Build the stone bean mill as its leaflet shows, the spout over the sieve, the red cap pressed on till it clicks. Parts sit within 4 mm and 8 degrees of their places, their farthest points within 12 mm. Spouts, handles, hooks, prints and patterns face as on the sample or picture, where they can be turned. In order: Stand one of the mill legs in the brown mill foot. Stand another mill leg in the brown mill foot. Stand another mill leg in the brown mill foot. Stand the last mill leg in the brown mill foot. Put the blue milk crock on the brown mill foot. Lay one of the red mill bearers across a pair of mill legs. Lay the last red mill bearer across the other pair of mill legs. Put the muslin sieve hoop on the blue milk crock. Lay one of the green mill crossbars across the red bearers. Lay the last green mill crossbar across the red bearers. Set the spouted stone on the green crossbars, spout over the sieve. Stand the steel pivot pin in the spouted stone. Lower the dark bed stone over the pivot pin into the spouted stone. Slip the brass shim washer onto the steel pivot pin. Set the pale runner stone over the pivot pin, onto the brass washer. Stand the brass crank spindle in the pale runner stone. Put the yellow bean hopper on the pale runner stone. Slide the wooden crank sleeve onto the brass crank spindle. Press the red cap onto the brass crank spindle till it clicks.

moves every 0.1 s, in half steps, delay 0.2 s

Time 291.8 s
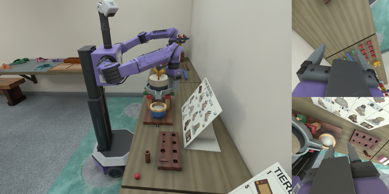C528 R539603452500600500541500409044e459563425 L557593586500600500434500575094e491550642

R451554362
R444554364
R436556368
R430558371
R424560375
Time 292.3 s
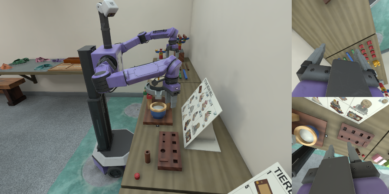C528 R531613425500600500541500409044e447571420 L557593586500600500434500575094e491550642

R420560380
R414562386
R410564390
R406568395e456518501
R407572400e463516502
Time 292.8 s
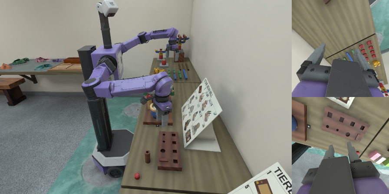C528 R517624402500600500541500409044e434580419 L557593586500600500434500575094e491550642

R416576414
R430576432
R452570455
R470558476
R485540489
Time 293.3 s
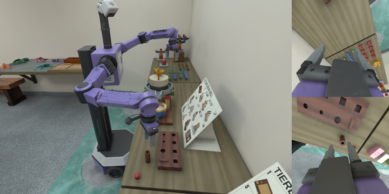C528 R501638384500600500541500409044e423585420 L556593586500600500434500575094e491550642

R493526496
hold
hold
hold
hold
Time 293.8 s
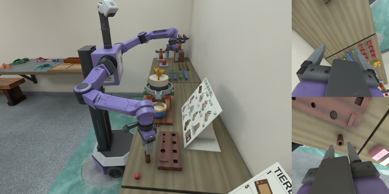C528 R499644382500600500541500409044e421586420 L557593586500600500434500575094e491550642

hold
hold
R497502503
hold
R496502504
hold
R497500503
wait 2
R499510501
R499520501
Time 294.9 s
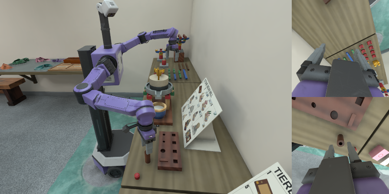C528 R499645382500600500541500409044e421586420 L556593586500600500434500575094e491550642

R497536500
R497546500
R496548502
R496544502
R497532503
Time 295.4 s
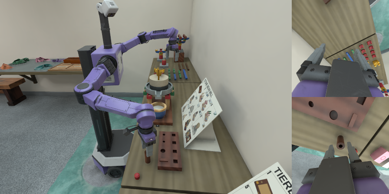C528 R499650382500600500541500409044e422586420 L557593586500600500434500575094e491550642

R499522501
hold
hold
hold
R496502502500500500460
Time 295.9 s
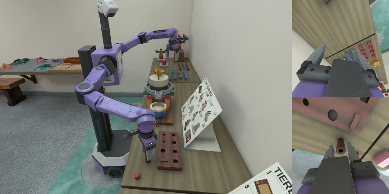C528 R499655382500600500541500409044e423586420 L557593586500600500434500575094e491550642

R496500502500500500460
R496500502500500500473
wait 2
R497490503
R500478506
R507454517
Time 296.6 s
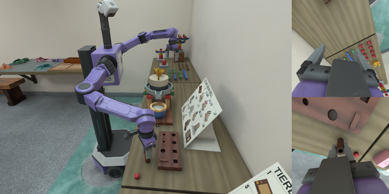C528 R499655382500600500541500409026e422586420 L557593586500600500434500575094e491550642

R514430529
R527410551
R536396570
R544390585
R548388594
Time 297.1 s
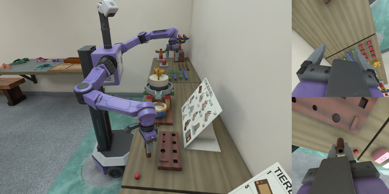C528 R501646386500600499540500409026e422586420 L556593586500600500434500575094e491550641

R547390601
R546392605
R543394608
R542396610
R539398613
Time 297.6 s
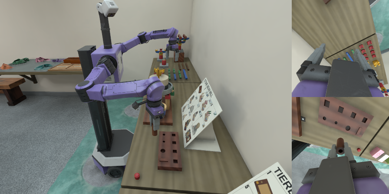C528 R510625403500600499540499409026e426582419 L557593586500600500434500575094e491550641

R538400614
R533400616
R529400617
R525400619
R522402622
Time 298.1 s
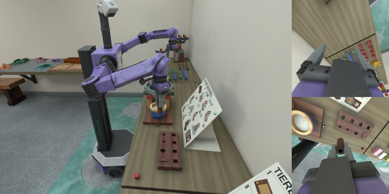C528 R518605424500600499541499409026e436577419 L557593586500600500434500575094e491550641

R518404624
R515404624
R510406624
R506406626e569410540
R501408627e562400548
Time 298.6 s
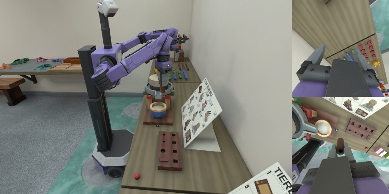C528 R524587446500600499541500409026e449567421 L557593586500600500434500575094e491550641

R497410629e554390556
R493412631
R489416632
R485422634
R482430634
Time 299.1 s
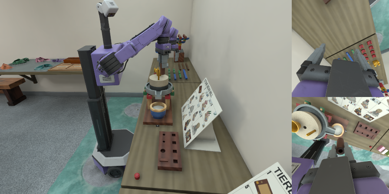C528 R525569471500600499541500409026e459550429 L557593586500600500434500575094e491550642

R479448629e545436573
R480472616
R483500584
R487522550503500500500
R491528522
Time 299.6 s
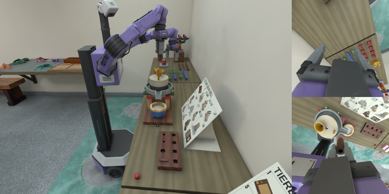C528 R523557496500600499540499409026e464534441 L556593587500600500434500575094e491550642

R495524506
hold
hold
hold
R497502500
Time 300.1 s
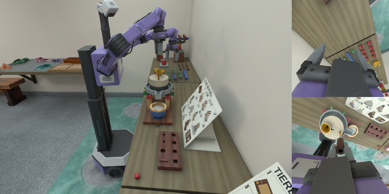C528 R522560502500600500540500409026e466534442 L557593586500600500434500575094e491550642

hold
hold
hold
hold
R496502499
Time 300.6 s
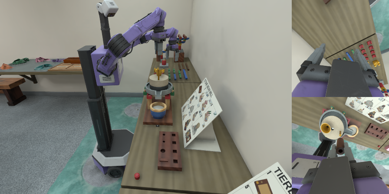C528 R522560502500600500541500409026e467534442 L557593586500600500434500575094e491550642

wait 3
R496500499
hold
hold
R496510499
R497520500
R497536500
R497546500
R497552500
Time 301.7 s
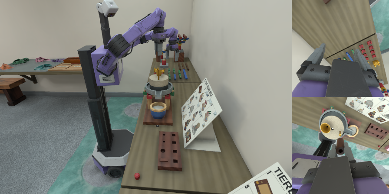C528 R521561502500600500540500409026e466535442 L556593587500600500434500575094e491550642

R497552500e525530496
R497544500
R497536500500500500500
R497532500
R497528500
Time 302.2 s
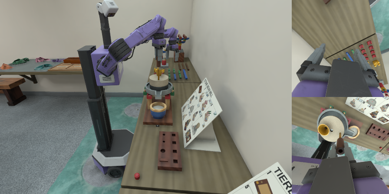C528 R522570502500600500540500409026e468540439 L556593586500600500434500575094e491550642

R497526500
R497524500
R497522500
R497516500
hold
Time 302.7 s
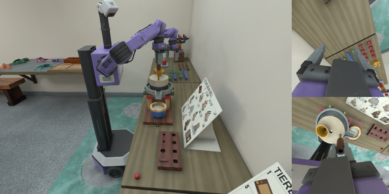C528 R522576502500600500541500409026e469542438 L556593586500600500434500575094e491550642

R496504499
R496502499
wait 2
R497510500
R496520499
R496538499
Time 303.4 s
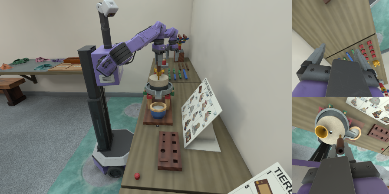C528 R522578502500600500540500409026e469543437 L557593586500600500434500575094e491550642

R496554499e520532496
R497566497
R496568499
R497560497
R496548499
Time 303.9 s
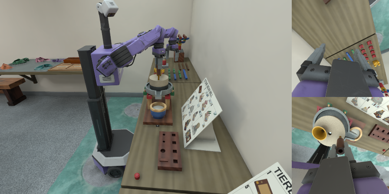C528 R522585502500600500540500409026e469547436 L556593586500600500434500575094e491550642

R496532499
R496520499
hold
hold
hold
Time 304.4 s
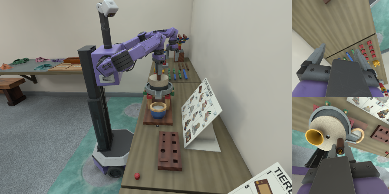C528 R522594502500600500540500409026e470551434 L557593587500600500434500575094e491550642

R497504500500500500518
hold
hold
hold
R497498500
